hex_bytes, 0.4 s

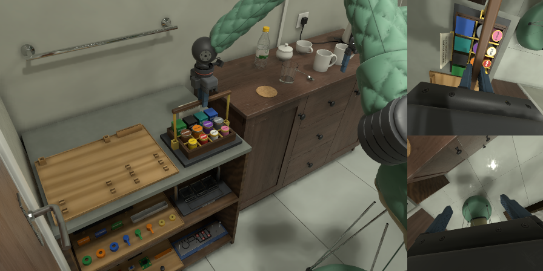R 628 591 1139, 0 100 0, 97 0 26, 110. L 17 674 988, 0 100 0, 55 0 -84, 15. Base. Camera 1609, 2 65 76, 100 -3 0

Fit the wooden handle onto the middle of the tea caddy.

8008058018008008000007F07F2816800800800FF6800800800
